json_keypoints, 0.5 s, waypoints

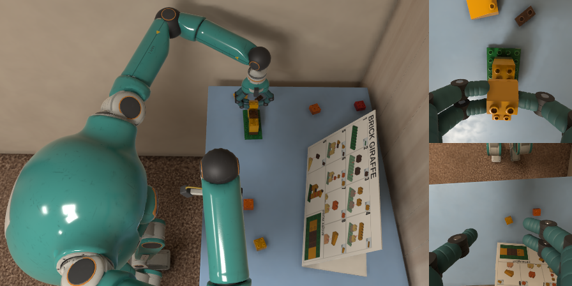R 365 -75 354, 0 0 -100, 0 100 0, 55, tips 0 -37 145, 12 35 146, -12 35 146. L 465 430 93, -2 -1 -100, 100 3 -2, 25, tips 0 24 129, 12 -19 130, -12 -19 130. Base. Camera 377 -420 1253, -3 51 -86, 100 3 -2
{"right": {"points": [364.8, -75.2, 474.3, 365.0, -112.5, 354.2, 365.1, -37.2, 354.4], "thumb": [0.0, -37.2, 145.0], "index": [11.5, 35.3, 146.1], "middle": [-11.5, 35.3, 146.1]}, "left": {"points": [467.8, 431.6, 212.8, 488.1, 430.6, 92.3, 442.6, 429.3, 93.3], "thumb": [0.0, 23.7, 129.0], "index": [11.5, -19.1, 130.2], "middle": [-11.5, -18.7, 130.3]}, "base": [0.0, 0.0, 0.000]}

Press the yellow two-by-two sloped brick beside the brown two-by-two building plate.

{"right": {"points": [364.7, -75.3, 474.3, 364.9, -112.9, 354.2, 365.0, -37.1, 354.5], "thumb": [0.0, -37.7, 145.2], "index": [11.5, 35.7, 146.2], "middle": [-11.5, 35.7, 146.2]}, "left": {"points": [467.2, 439.2, 202.6, 481.1, 439.2, 82.4, 450.6, 438.3, 82.7], "thumb": [0.0, 5.5, 119.4], "index": [11.5, -4.1, 123.6], "middle": [-11.5, -3.5, 123.0]}}
